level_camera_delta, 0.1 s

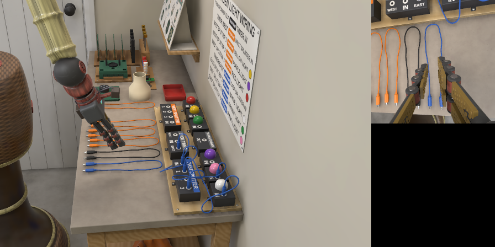R -183 711 1086, 38 90 22, 15 17 -97, 19. Base. Camera 831, 2 51 86, 100 -5 0

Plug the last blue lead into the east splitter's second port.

R461525512490496526500 B500500500
